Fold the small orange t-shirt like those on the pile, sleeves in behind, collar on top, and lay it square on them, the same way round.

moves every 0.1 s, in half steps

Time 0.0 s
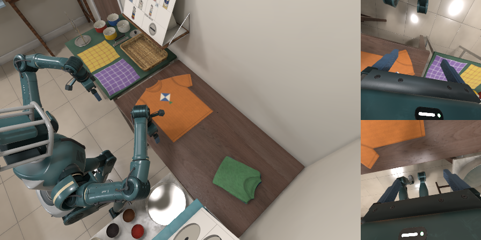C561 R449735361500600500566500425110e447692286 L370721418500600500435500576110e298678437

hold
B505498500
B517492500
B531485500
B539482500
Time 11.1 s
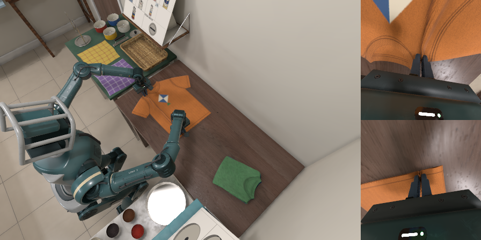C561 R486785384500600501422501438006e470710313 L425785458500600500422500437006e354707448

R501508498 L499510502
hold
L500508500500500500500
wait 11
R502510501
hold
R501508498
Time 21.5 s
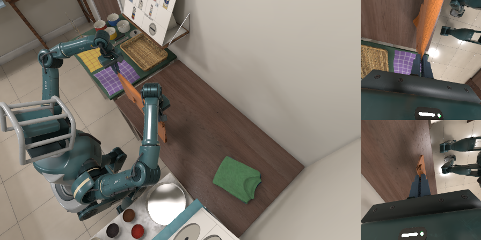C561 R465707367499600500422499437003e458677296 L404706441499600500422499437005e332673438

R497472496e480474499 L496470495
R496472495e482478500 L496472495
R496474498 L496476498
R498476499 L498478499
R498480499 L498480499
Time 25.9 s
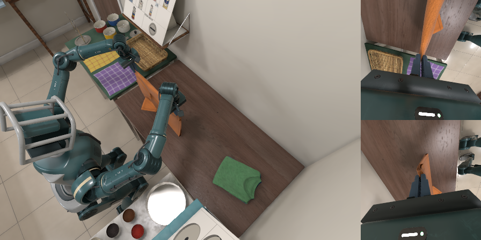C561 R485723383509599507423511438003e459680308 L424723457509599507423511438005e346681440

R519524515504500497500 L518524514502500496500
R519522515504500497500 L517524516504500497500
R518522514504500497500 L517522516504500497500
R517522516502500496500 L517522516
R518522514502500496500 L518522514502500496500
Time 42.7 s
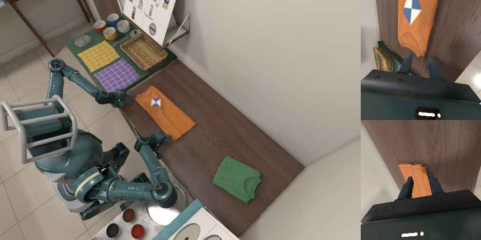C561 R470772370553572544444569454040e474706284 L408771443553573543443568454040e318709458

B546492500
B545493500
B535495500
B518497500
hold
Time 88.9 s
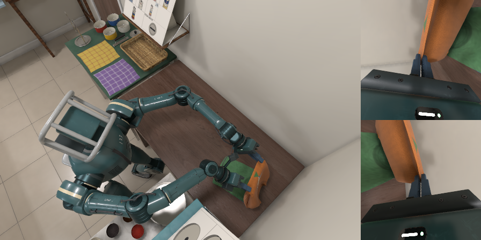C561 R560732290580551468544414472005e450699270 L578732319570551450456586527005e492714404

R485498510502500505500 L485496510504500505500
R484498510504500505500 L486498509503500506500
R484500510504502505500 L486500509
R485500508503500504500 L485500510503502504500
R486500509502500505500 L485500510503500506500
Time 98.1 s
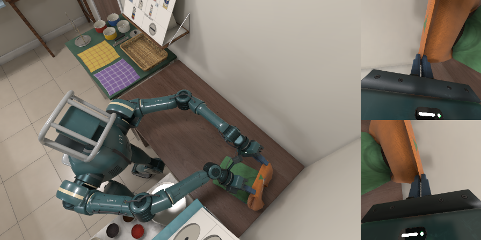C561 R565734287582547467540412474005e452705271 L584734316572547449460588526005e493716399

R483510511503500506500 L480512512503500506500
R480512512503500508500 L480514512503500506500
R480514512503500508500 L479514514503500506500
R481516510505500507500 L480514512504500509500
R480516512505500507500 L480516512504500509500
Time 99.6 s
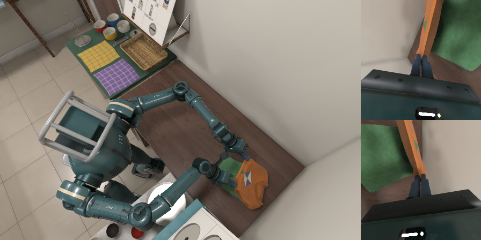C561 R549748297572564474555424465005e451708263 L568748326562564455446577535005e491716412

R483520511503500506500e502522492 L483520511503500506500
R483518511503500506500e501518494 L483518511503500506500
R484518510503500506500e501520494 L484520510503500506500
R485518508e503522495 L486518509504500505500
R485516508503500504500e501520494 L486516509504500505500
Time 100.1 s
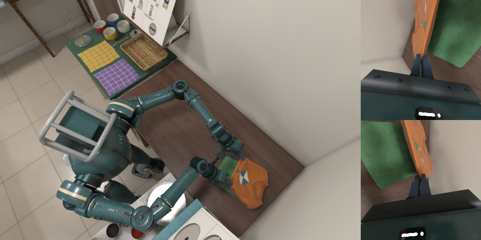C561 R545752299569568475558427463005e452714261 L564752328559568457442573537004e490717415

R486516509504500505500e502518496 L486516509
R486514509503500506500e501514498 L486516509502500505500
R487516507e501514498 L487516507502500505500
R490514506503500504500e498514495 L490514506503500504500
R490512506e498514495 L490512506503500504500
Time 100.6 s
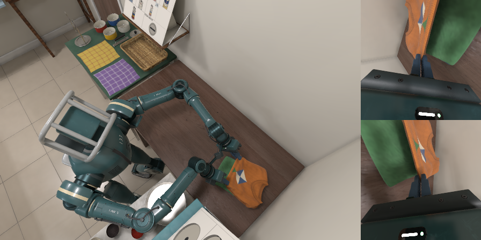C561 R542756301566571477561431461005e452718260 L560756331556572459440570538004e489718417

R490512506501500503500e499512497 L492512507503500504500
R493510505501500503500e502514501 L493510505
R495506504503500504500 L494508503501500503500
R496506503
hold
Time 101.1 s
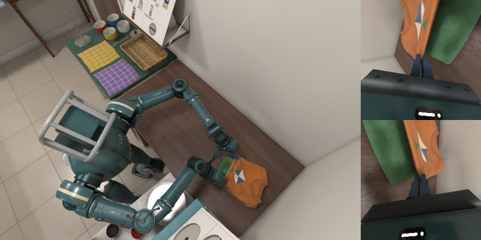C561 R540759303565573478562432461005e452721260 L559759332555573459438568539004e489718418

hold
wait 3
R497502501 L497502501
R496504503 L496504503502500501500
R495506502501500503500 L495508504504498502500
R494508503 L493508505503498504500
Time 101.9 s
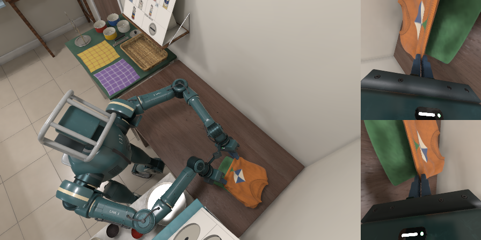C561 R539759303565573478563433461005e452721260 L558759332555574460438567539004e489718418

R491510504503500504500 L491510504
R491512504503500504500e499514497 L490510506503500504500
R491512504503500504500e499516497 L490512506503500504500
R491512504503500504500e500518500 L490512506503500504500
R490512506502500505500 L490514506503500504500
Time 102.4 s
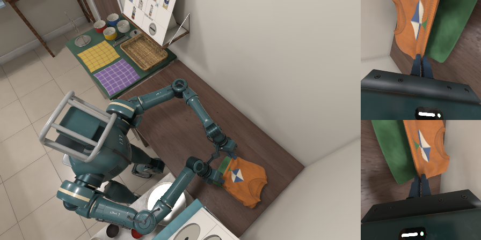C561 R537762304563575480565435459005e452724260 L556762333553576462436565540004e488719420

R488514505 L489516508502500505500
R487516507503500504500e500518500 L489516508502500505500
R487516507503500504500e498524499 L487516507503500504500
R488516505503500504500e498522499 L487516507504500505500
R489516508503500504500e498514499 L487518507
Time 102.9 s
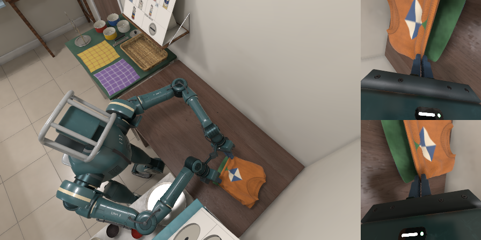C561 R534766306560578481567438458004e452729259 L552766335550579463433562542004e488720421

R489516508503500504500e499518502 L489516508503500504500
R487516507502500505500e499516502 L490514506503500504500
R488516505e499516502 L490514506503500504500
R491514504501500503500e497520501 L490514506503500504500
R493512505 L490512506
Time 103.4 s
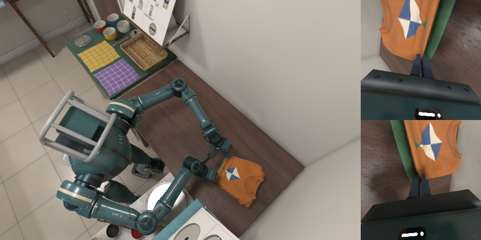C561 R531770307558580482569441457004e451734260 L550770337547581465432559543004e487721422

R493510505501500503500 L491512504501500503500
R493510505 L494510503501500503500
R494508503501500503500 L494510503
L495510504503500504500
R498502499502500501500
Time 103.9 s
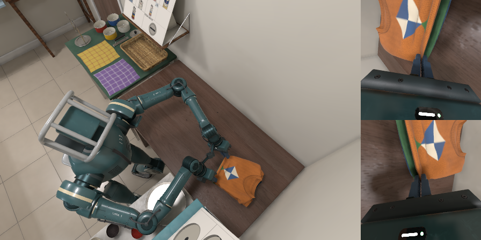C561 R530772308557581483569442457005e451735260 L548772338547581465431559543005e487721423

R500502500 L497508501
hold
R500500500500500500515 L497508501501500503515
R503496499501500503500 L500504500
R506490497 L503498499502500505500
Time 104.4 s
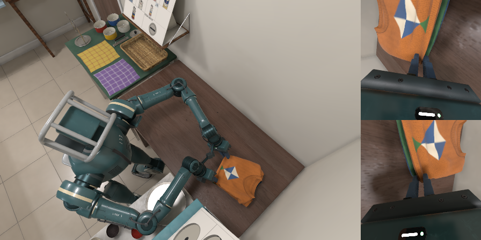C561 R530772309557580483569442457013e451735260 L548772338546581465431558543012e487721423

R508486497 L505486496
R503490499 L502488496
R496496503502502501500 L497494501501500503500
R487498507501502503506 L487498507503500504506
R480498512503500504500e499510502 L480498512503500504500
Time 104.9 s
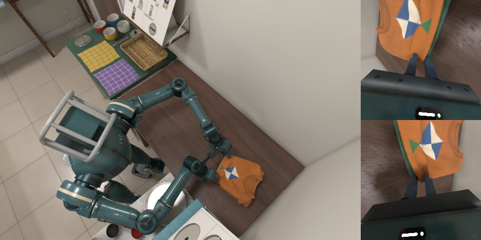C561 R530770309555582483570444456023e451734260 L548770338544583466429555544021e487720423

R476498517502500505509e498514504 L476498515503500504511
R474494516505500507500 L474494516505500507500
R473486517506500510508 L473488517506500510508
R473474517507500513500 L471474516507502513500
R472462519507498513510 L473460517507500513510
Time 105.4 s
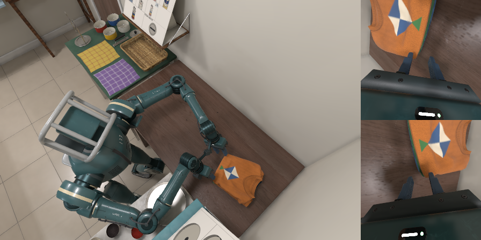C561 R523767313549587488574452453040e452735261 L541767343538588470426548547040e485718426

R477448513509500514500 L477448513509500514500
R481438510510500516511 L484436510510500516511
R489432508510500516500 L490432506510500516500
R495434504509500514500 L495436502510500516500e509464471
R497460501506500510500 L497460501e503470481
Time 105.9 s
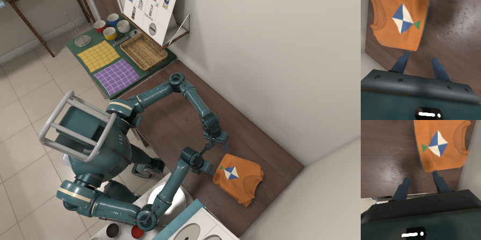C561 R519751316537593495580466450060e453726264 L537751345525594478420533550060e486710422

L500486500503500504500e503490490
L500500500e501500498
R502500501
hold
R500498500500500500506 L502500501500500500506
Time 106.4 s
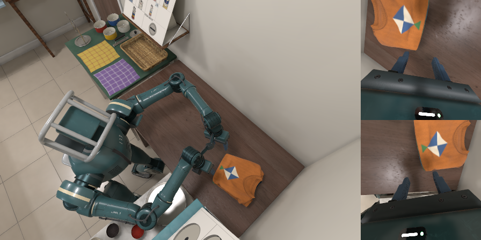C561 R518749316535594496580468450060e453725265 L537749345524595479420531551060e486709421

R499494502 L503494504
R497488505498498499510 L504486505499500497509
R494482508 L506478505
R494476508498498499506 L507472508499500497505
R494472508497498501500 L507468508500498496500
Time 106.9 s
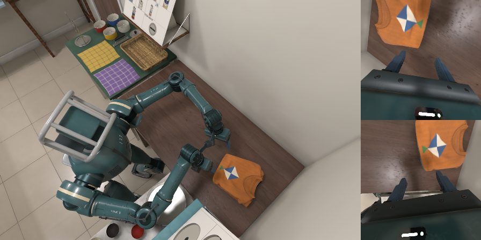C561 R517745317535593496581467451077e454722266 L538745346525594478420533550076e486707421

R492470511497496501505 L508466511500498496506
R491468513 L510464512500500496500
R489466512499496502506 L510462512498500495505
R489464512497496501500 L510460512498498495500
R491466513497496501505 L510460515500498496506
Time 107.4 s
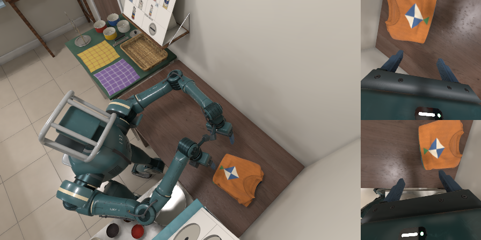C561 R515736320535594495583467454088e454716269 L540735349530593478421537549087e484704422

R491466513497496501500 L511460513500500496500
R491466513497496501506e495462509 L510460512498500495506
R491466513498496499500e491454500 L508460511
R490468511498496499505e492456503 L508464511500500496505
R493472510e493464505 L509470509500500496500
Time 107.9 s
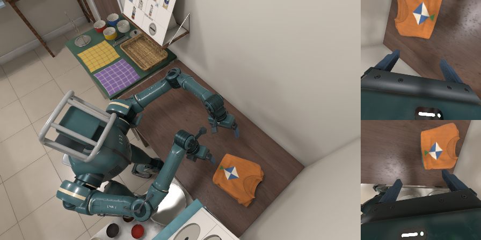C561 R513728324535594495584466458103e453707272 L543725352533592477422540549103e483701422

R493476510499498502506e494470508 L509472509500498496506
R494480508499498502500e493474505 L505476507
R497484505e495480506 L504482505499500497500
Re496488503
R499498502
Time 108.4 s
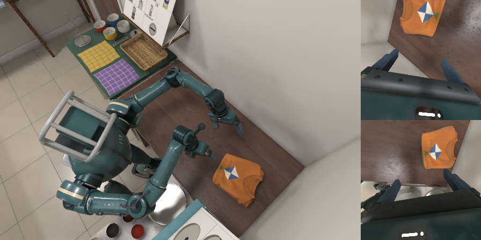C561 R511722326534594494585467460110e451700273 L544719354536590477423543548110e483699422

L500500500
hold
L500500500500500500497
L504502497497496501500
L507504495495492502496
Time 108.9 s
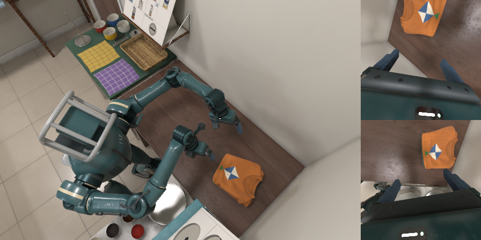C561 R511722326534594494585467460110e451700273 L545719354536590477422543546104e483699422

L509504491494490503500
L510504489491488504497
L512506490491486504500
L514508491488484505497
L515510488488484505500
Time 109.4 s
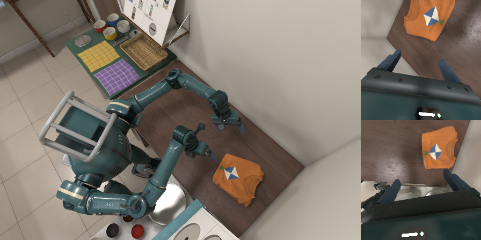C561 R511723326534594494585467459110e451700273 L548721351535590473415543532098e484700420

L516510486488482505497
L516510486486482504500
L518512487486480506497
L519514485486478506500
L520514483484478505497
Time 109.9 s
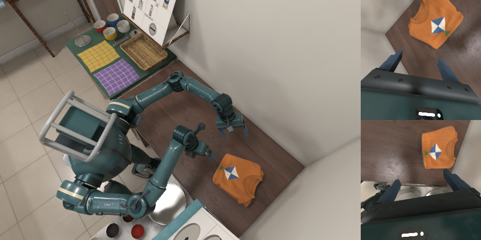C561 R511723326534594494585467459110e451700273 L553724347536588469409541510089e486702417

L520516483483478507500
L520518483483476507497
L521518482483476507500
L523518483483474507496
L525520482482474509500e503506490
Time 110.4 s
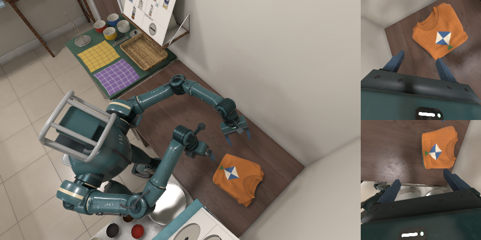C561 R511723326534594494585467459110e451700273 L558729342537585463407534483082e488705415

L524522481482474509497
L524522481481474506500
L523524483481474506497
L524522483482474509500
L523522483482476509497
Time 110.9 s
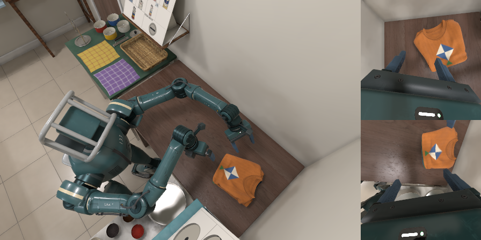C561 R511722326534594494585467460110e451700273 L564734338540582459412522459076e489708411

L524524481483476507500
L524526483484476505497
L524528483484476505500
L523528483483476507497
L522530484483478507500
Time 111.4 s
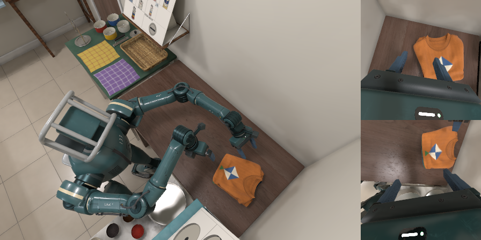C561 R511723326534594494585467459110e451700273 L571742333545577455424507436067e491712408

L522528484486478506497
L522528484486478506500
L522528484486480506497
L521530486486480506500
L519528485486480504497
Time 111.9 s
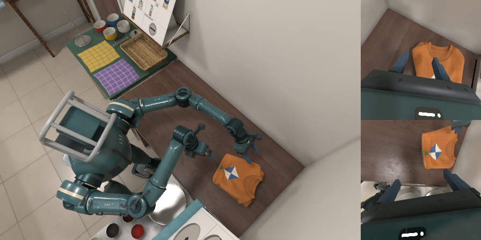C561 R511723326534594494585467460110e451700273 L577750328549574454438493422058e493716403

L517528489486482504500
L515526488488484505497
L515524488488484505500
L515522490489486503497
L514520491492488503500
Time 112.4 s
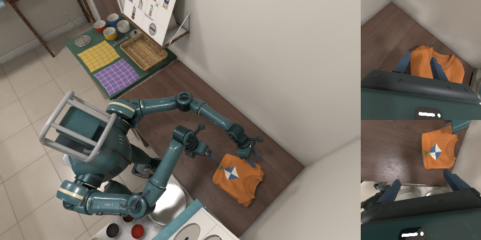C561 R511723326534594494585467459110e451700273 L581757325553571454450482415052e494720399

L513520493494488503496
L510518494494490503500
L507514495495492502500
L505506496496494500500
L503502499
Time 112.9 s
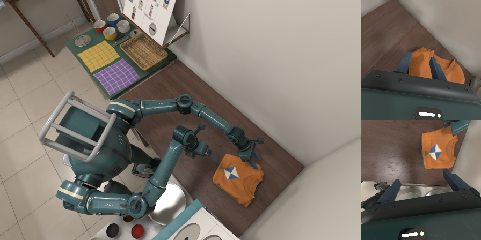C561 R511723326534594494585467459110e451700273 L583760324555570454457477413048e494722396

L500500500500500500500
hold
L500500500500500500503
L502504501
L502508501
L500510500
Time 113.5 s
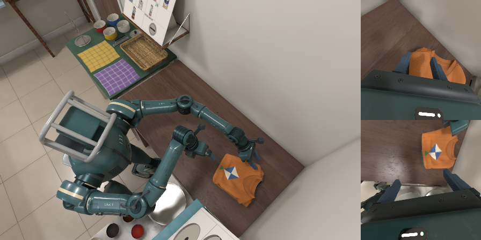C561 R511723326534594494585467459110e451700273 L583761324555570454457476413051e494723396

L500510500
L499512502
L499512502
L499512502
L502510501
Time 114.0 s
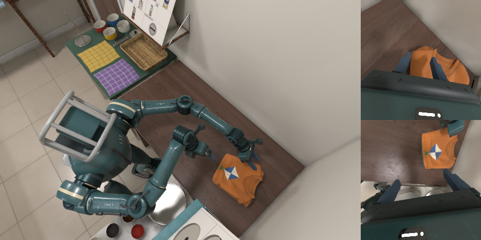C561 R511723326534594494585467459110e451700273 L583764324555570454457477413051e494724396

L502512501
L500512500
L500512500
L500512500
L500512500
